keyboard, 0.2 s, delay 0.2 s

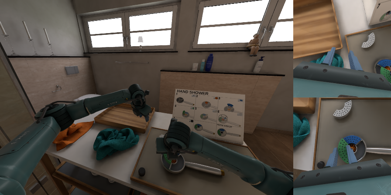R 92 398 317, 0 89 45, 100 0 1, 27. L -16 336 499, 15 91 39, 74 16 -66, 42. Base. Camera 482, 0 38 92, 100 0 0

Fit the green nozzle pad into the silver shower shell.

R> x3
